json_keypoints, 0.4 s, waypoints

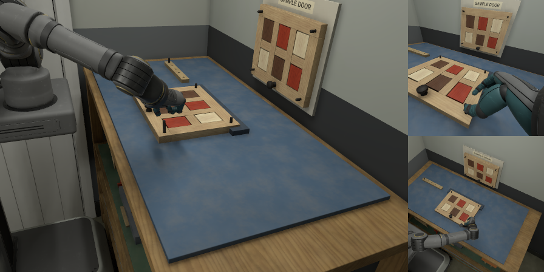R 386 -321 98, 0 58 -82, 100 0 -1, 15, tips 13 20 104, 13 57 105, 5 37 63. Base. Camera 147 -1075 482, 36 79 -49, 92 -39 6
{"arm": {"points": [386.3, -390.5, 195.7, 368.4, -321.2, 97.8, 403.0, -321.2, 97.6], "thumb": [12.9, 19.6, 104.3], "index": [12.9, 57.1, 105.0], "middle": [5.4, 36.8, 62.5]}, "base": [0.0, 0.0, 0.000]}

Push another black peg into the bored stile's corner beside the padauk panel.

{"arm": {"points": [385.4, -360.2, 210.5, 367.3, -317.4, 98.5, 402.4, -317.5, 98.3], "thumb": [12.9, 20.3, 104.5], "index": [12.8, 58.1, 105.2], "middle": [5.4, 36.9, 63.1]}, "base": [0.1, 0.1, 0.000]}
